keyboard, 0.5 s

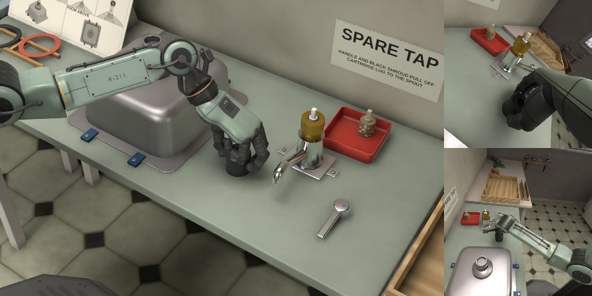R 25 938 957, 0 100 0, 89 0 -46, 49, tips 20 20 148, 30 88 150, 8 89 149, -14 48 77. Camera 974, -1 69 72, 100 1 0

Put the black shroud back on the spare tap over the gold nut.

> d20 r51 w3 x16 thumb 0 2 0 index -1 -3 0 middle 0 -2 -1 ring 0 1 -5
